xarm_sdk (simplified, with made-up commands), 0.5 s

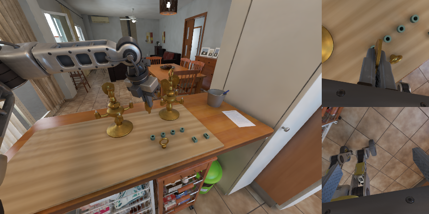R 340 -300 217, 0 0 -100, 0 -100 0, 110. L 470 213 211, 34 -6 -94, -15 -99 0, 3. Base. Head 20 31. Camera 124 31 429, 80 30 -52, 35 -94 0
right.set_servo_cartesian([339.9, -300.3, 217.1, -179.9, 0.0, 0.0])
right.set_gripper_position(850)
left.set_servo_cartesian([469.6, 212.9, 211.4, 179.8, -20.3, -8.9])
left.set_gripper_position(26)
base.move(0.0, 0.0, 0.0)
head.move(20.5, 31.3)

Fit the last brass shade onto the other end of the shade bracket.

right.set_servo_cartesian([339.7, -300.6, 217.3, -180.0, 0.0, 0.0])
left.set_servo_cartesian([429.3, 317.3, 252.5, 180.2, -20.0, -28.1])
left.set_gripper_position(2)
base.move(0.0, 0.1, 0.0)
